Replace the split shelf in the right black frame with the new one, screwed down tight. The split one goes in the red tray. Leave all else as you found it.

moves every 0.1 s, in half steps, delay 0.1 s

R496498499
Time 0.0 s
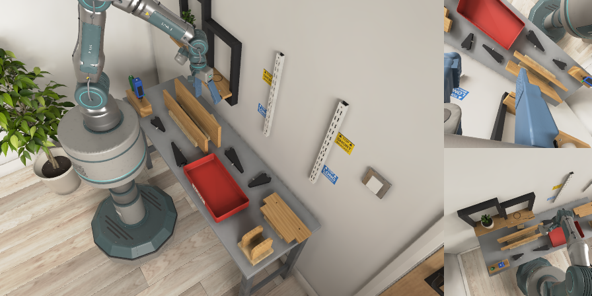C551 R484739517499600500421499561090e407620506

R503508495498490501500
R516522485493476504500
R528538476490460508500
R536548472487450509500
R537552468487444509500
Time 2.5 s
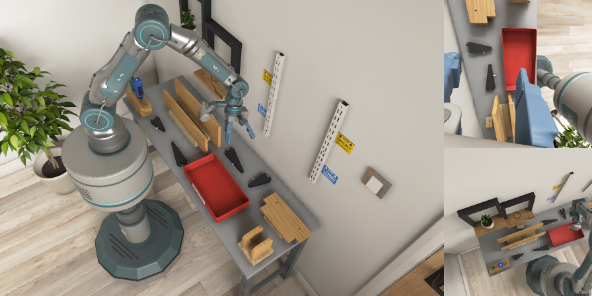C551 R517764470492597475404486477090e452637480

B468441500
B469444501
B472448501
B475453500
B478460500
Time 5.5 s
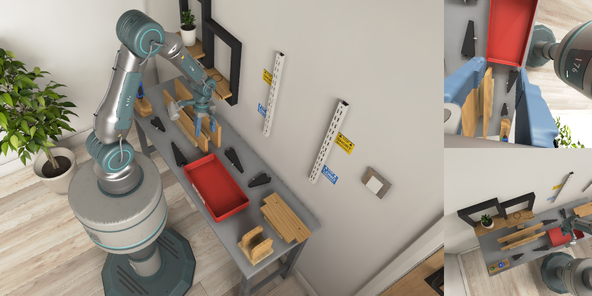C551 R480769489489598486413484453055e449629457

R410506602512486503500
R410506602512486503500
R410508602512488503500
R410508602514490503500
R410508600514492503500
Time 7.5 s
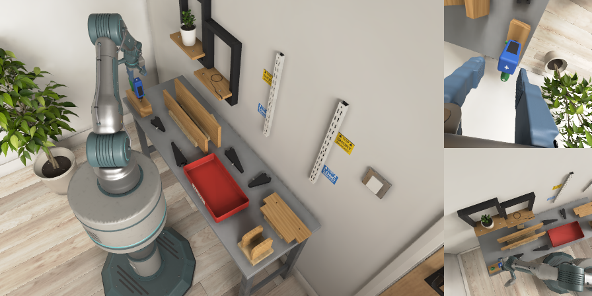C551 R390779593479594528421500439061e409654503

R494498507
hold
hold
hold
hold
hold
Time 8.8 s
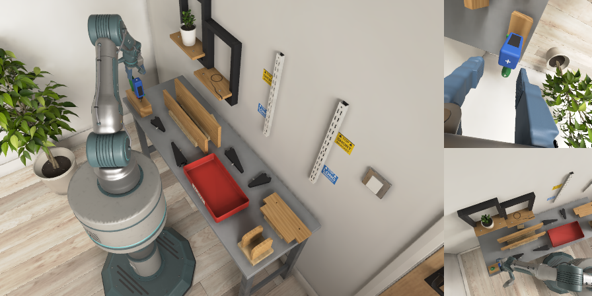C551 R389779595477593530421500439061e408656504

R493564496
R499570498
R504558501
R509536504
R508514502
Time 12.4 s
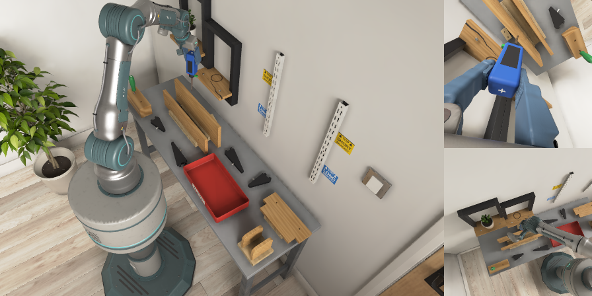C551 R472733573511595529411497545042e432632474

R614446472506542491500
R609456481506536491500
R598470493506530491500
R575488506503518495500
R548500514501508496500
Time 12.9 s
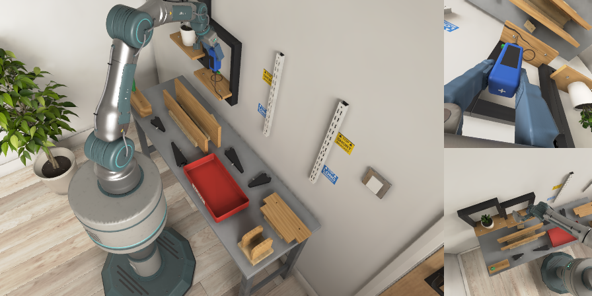C551 R499722568526593527430499571042e438632471

R522502511
hold
hold
hold
hold
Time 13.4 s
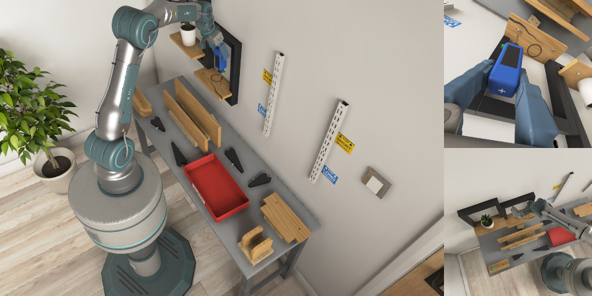C551 R504723571528592527431500572042e441634474

hold
hold
R499496498
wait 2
R498500493
R493504488
R491510487
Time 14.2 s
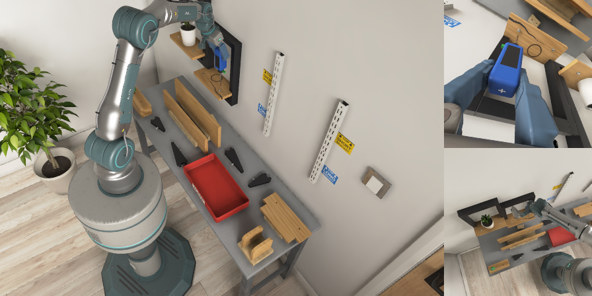C551 R504724571528592527431500572042e441634474

R494516492
R497524495
R500526498
R500524498
R499526498
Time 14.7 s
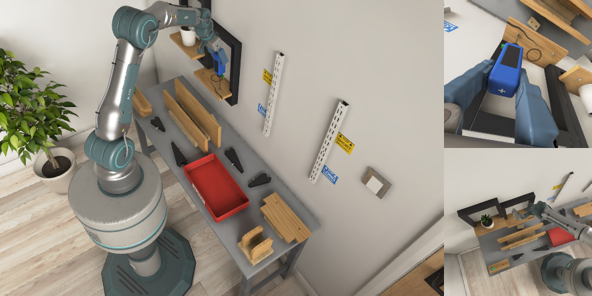C551 R503729569528592527431500572042e441634475

R499524498
R500518498
R500514498
R499512496
hold
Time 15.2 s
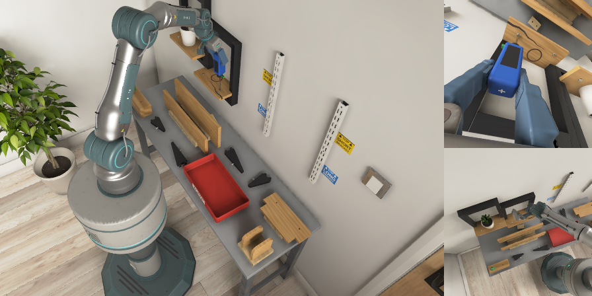C551 R503730569529592526431501572042e441635475

R499510496
hold
R499510498
hold
R499510496
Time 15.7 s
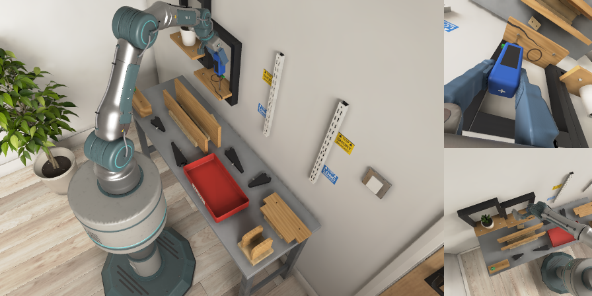C551 R503729569528592527431501572042e441635475

R499510496
hold
R499510498
hold
hold
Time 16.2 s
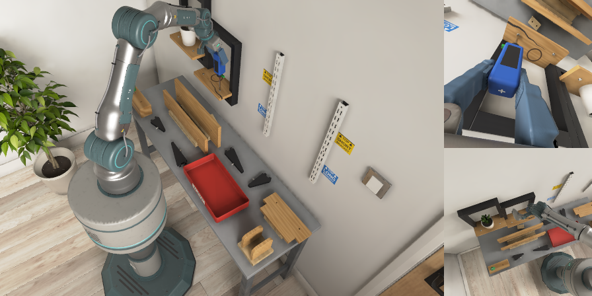C551 R503729569529592527431500572042e441635475

hold
hold
hold
R499512496
hold
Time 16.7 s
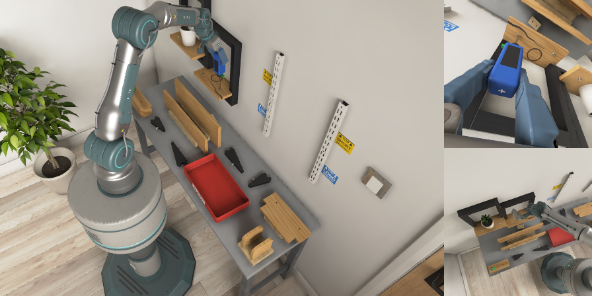C551 R503729569529592527431501572042e441635475

R499510496
hold
hold
hold
R499510498
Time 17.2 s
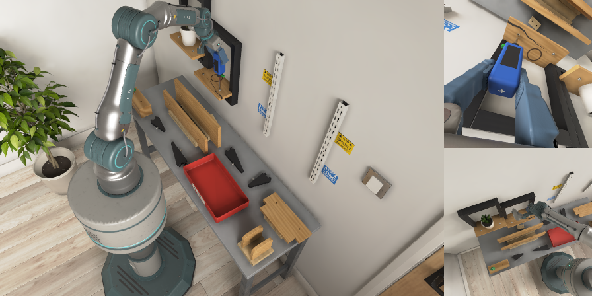C551 R503729569529592527431500572042e441635475

hold
R499510496
hold
R499508496
hold
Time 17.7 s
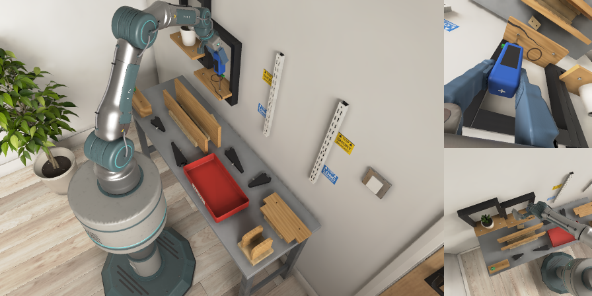C551 R503728569529592527431500572042e441634475

hold
R497510495
hold
hold
R499508498
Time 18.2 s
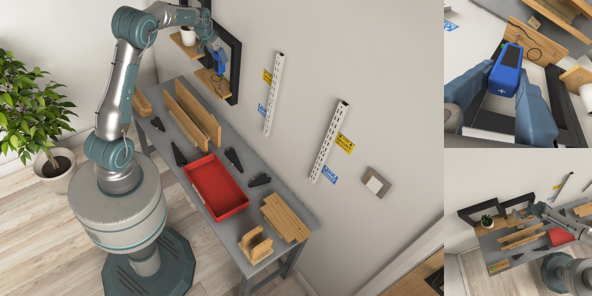C551 R503728569529592527431500572042e441634474

hold
R499510498
hold
hold
R499510496
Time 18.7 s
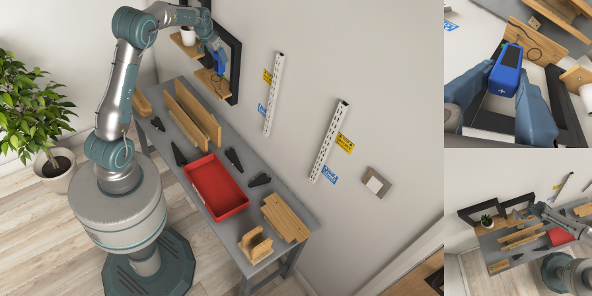C551 R503728569529592527431501572042e441634475

hold
hold
hold
hold
hold
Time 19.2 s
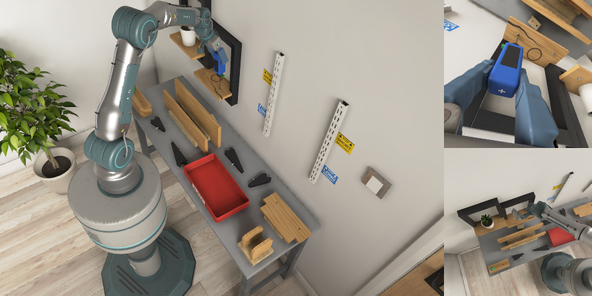C551 R503728569529592527431500572042e441634475

hold
hold
hold
R494488499
R487470509500498502500
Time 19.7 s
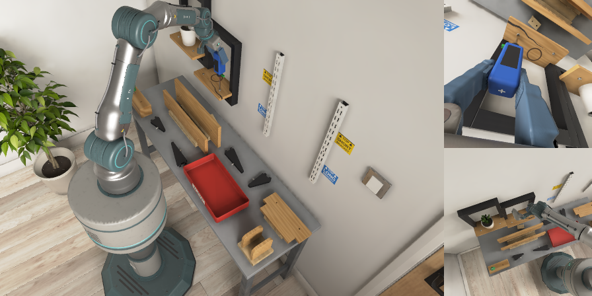C551 R503728569529592527431500572042e441634475

R466466539500492500500
R447478567500488500500
R436492585500486500500
R436496587500486500500
R437494584500486500500
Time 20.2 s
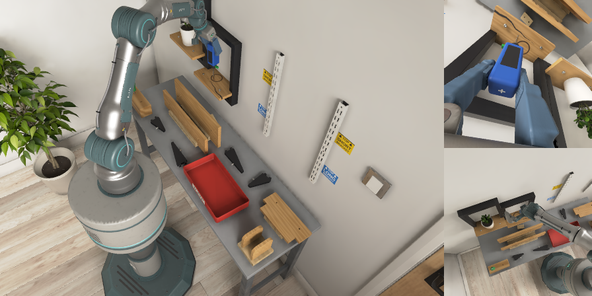C551 R493724582526593528426500567042e439638481

R441494576502486500500
R455500557502490500500
R473504535502494500500
R491500512
R498496500
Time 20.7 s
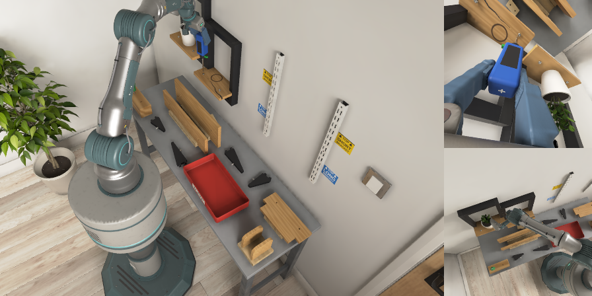C551 R480725601523593530419500559042e436646492

hold
hold
hold
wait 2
R501494494
hold
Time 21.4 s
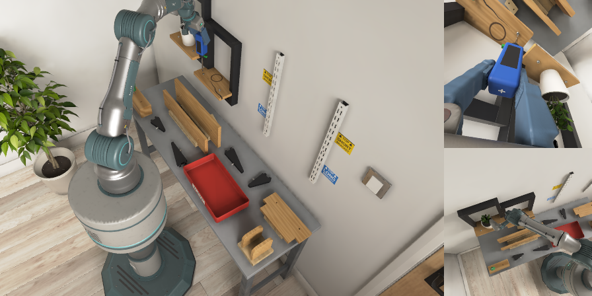C551 R480725601522593531419500559042e436646492

hold
hold
R501498496
R505504497
R505510497
R503516497
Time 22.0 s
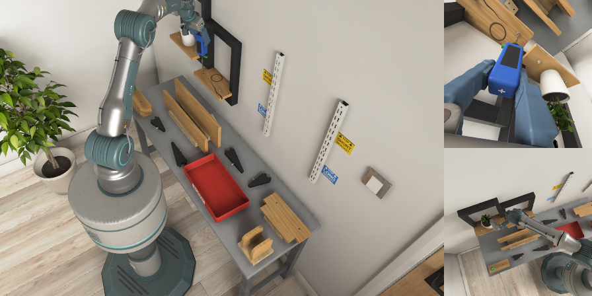C551 R480726601522593531419500559042e436647493

R501518496
R501518496
R501518496
R501524496
R501522496
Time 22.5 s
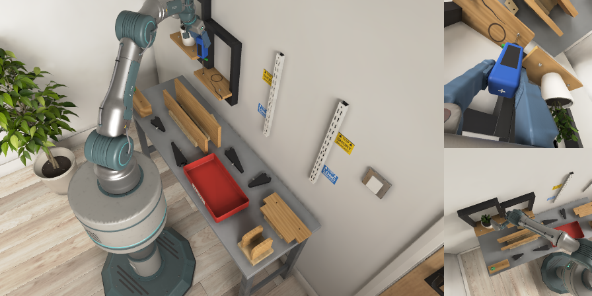C551 R480729601523592531419500559042e436647494

R503518497
R503516497
hold
R501514496
R501512496
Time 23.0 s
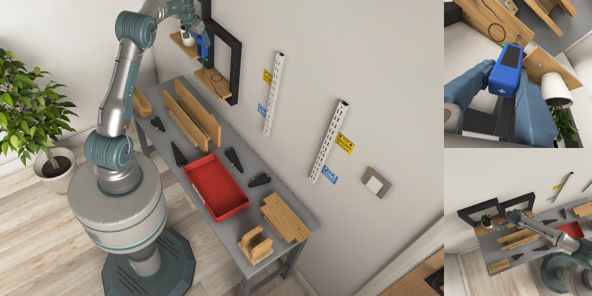C551 R480729601522592531419500559042e437648494

R501512496
R501510496
hold
hold
hold
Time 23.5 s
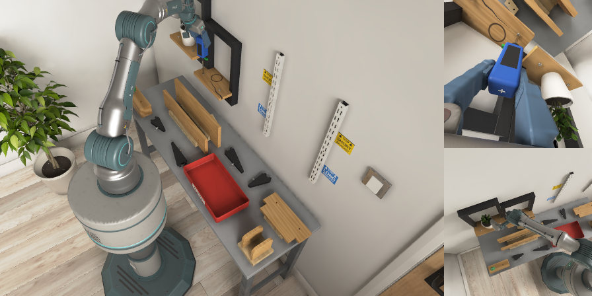C551 R480729601522592531419500559042e437648494

hold
hold
hold
R501512496
hold
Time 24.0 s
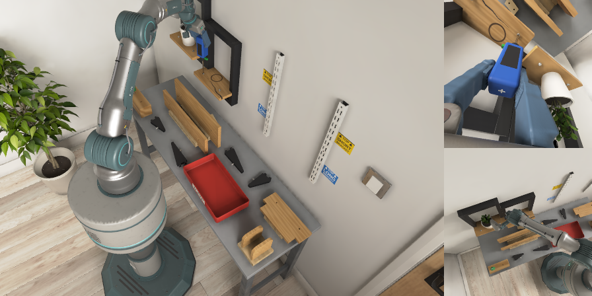C551 R480729601523592531419500559042e436648494

hold
hold
R501512496
hold
R501512496
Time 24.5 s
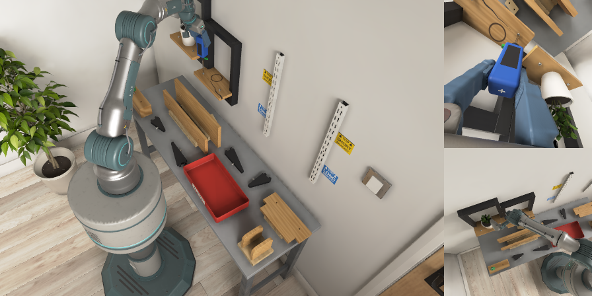C551 R480728601523592531419500559042e436647494

hold
R501512496
R501510496
hold
hold
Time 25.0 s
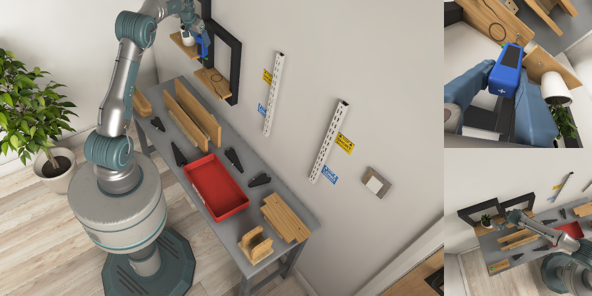C551 R480728601523592531419500559042e436647493

hold
hold
hold
hold
hold
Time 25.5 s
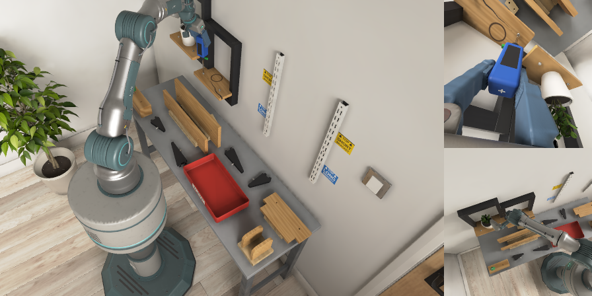C551 R480728601523592531419500559042e436647493

hold
hold
hold
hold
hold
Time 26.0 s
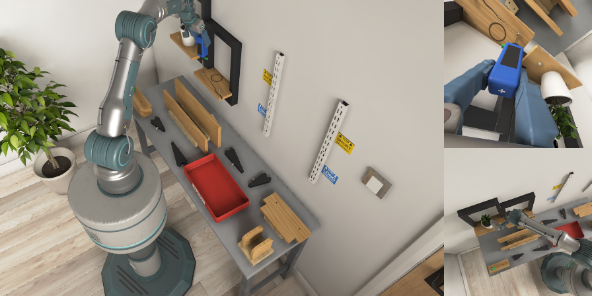C551 R480728601523592531419500559042e436647493

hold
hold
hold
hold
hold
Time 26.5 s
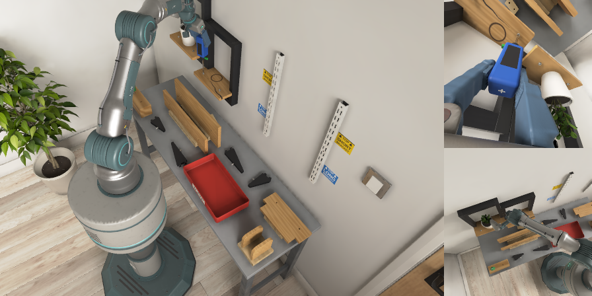C551 R480728601523592531419500559042e436647493

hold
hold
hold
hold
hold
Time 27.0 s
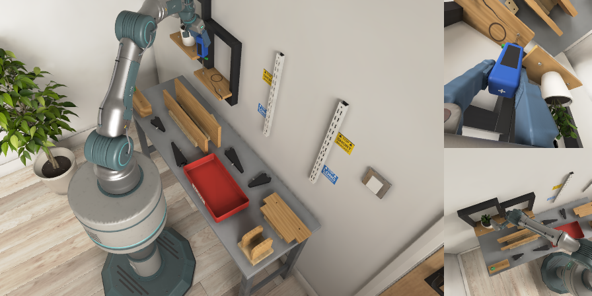C551 R480728601523592531419500559042e436647493

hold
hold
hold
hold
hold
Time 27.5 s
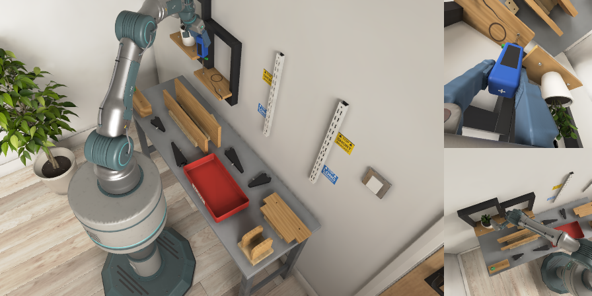C551 R480728601523592531419500559042e436647493

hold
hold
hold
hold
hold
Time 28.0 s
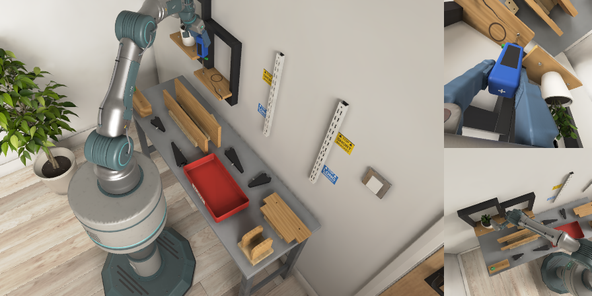C551 R480728601523592531419500559041e436647493

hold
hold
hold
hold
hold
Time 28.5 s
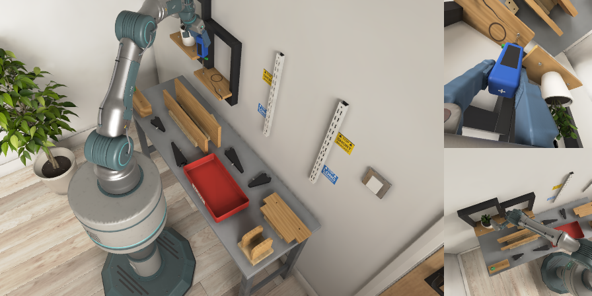C551 R480728601523592531419500559041e436647493

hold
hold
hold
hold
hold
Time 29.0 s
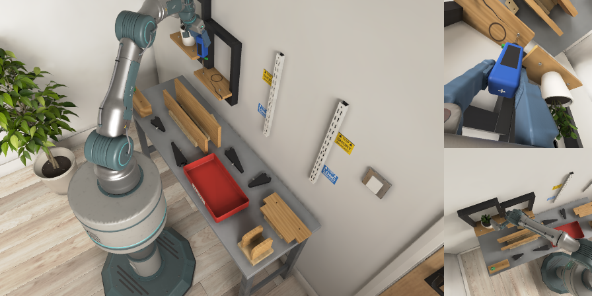C551 R480728601523592531419500559041e436647493

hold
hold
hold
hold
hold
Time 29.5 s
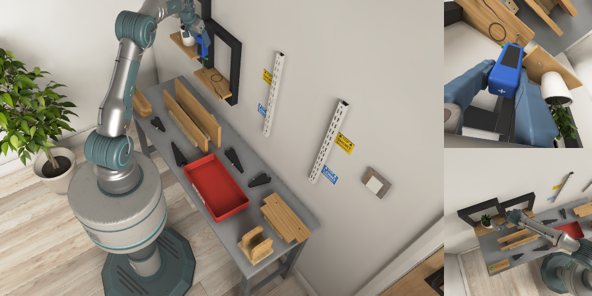C551 R480728601523592531419500559041e436647493

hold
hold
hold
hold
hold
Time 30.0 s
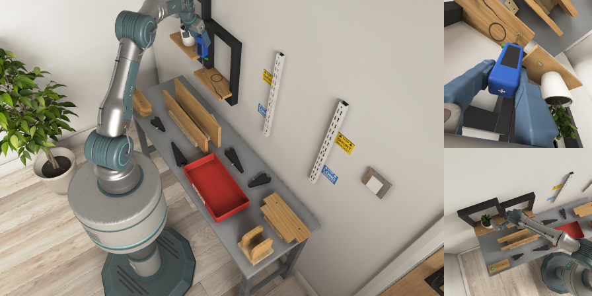C551 R480728601523592531419500559041e436647493

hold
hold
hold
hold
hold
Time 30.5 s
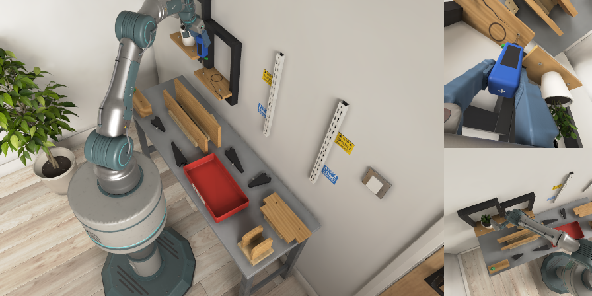C551 R480728601523592531419500559041e436647493

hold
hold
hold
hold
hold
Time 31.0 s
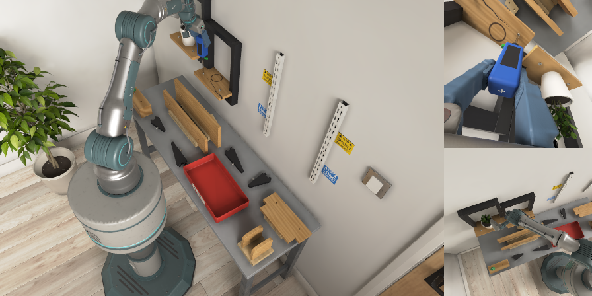C551 R480728601523592531419500559041e436647493

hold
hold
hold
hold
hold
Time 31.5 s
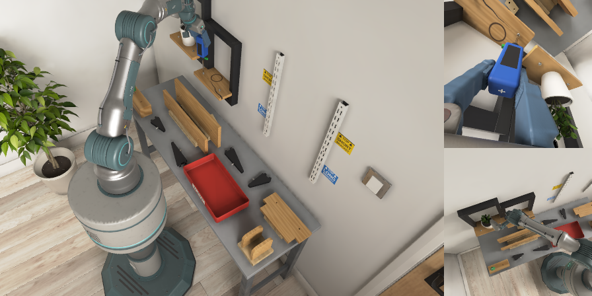C551 R480728601523592531419500559041e436647493

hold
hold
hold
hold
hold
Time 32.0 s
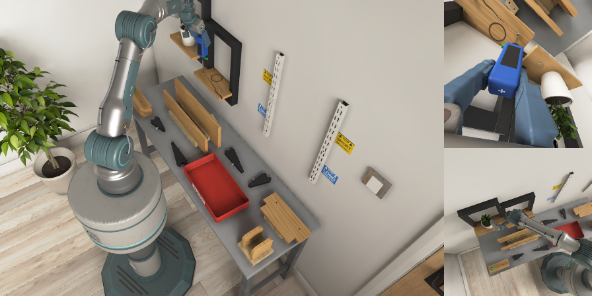C551 R480728601523592531419500559041e436647493

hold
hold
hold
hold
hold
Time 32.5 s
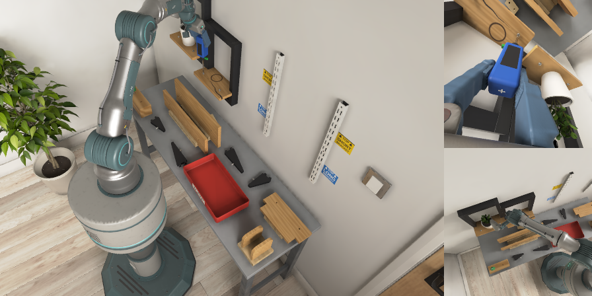C551 R480728601523592531419500559041e436647493

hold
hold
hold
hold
R494488492498496501500
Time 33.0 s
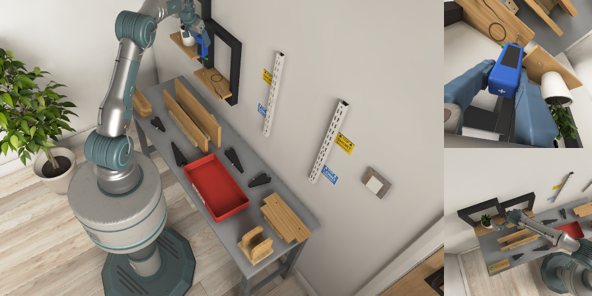C551 R480728601523592531419500559041e436647493

R480468489496490501500
R439464481495472503500
R397476473495452505500
R377496471495442503500
R377506474495440503500
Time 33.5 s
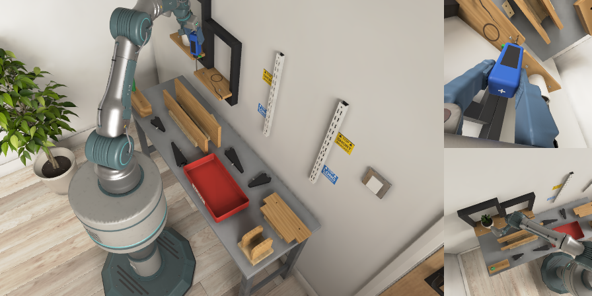C551 R469724598515594532409500541042e432642488

R377524481497444503500
R380540486497448503500
R387556491499454504500
R394566495499458504500
R398574498500462502500
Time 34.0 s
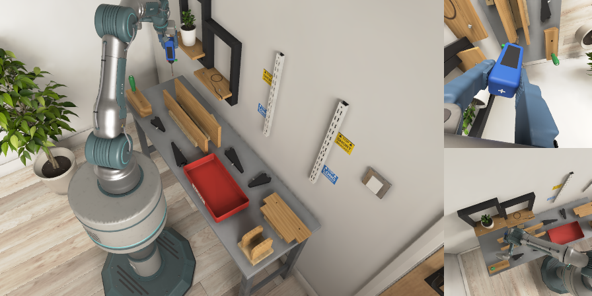C551 R437733594496594533400498493042e424638485

R398574498501462502500
R398576498501464502500
R400574499504464501500
R400576499504466499500
R402574497504466499500
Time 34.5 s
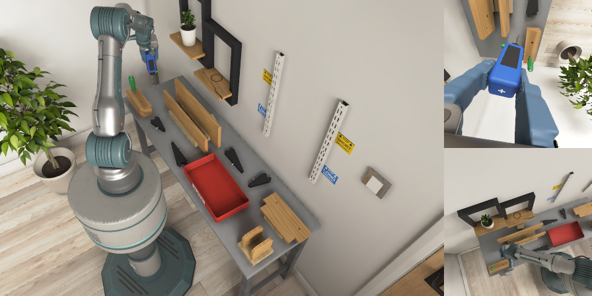C551 R409754595484594531409497460042e416644493

R414572498504470499500
R431568498506476499500
R458556496504486499500
R482542496502494500500
R497522497
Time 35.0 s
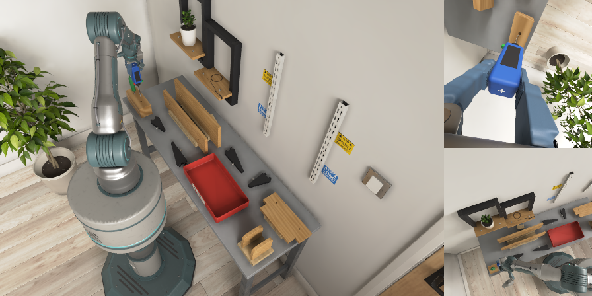C551 R389773595478593530421500439042e408652502

hold
hold
hold
hold
R498510501
R497528503
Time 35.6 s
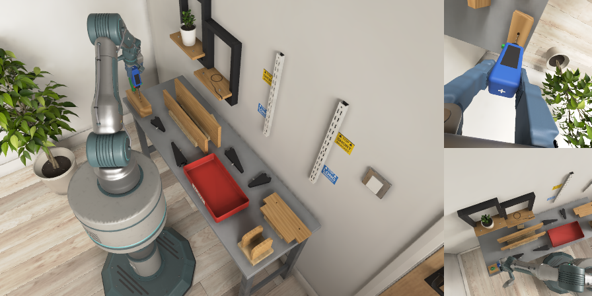C551 R389776595477593530421500439042e408654503

R497548503
R498558500
R499562496
R501558496
R500544498
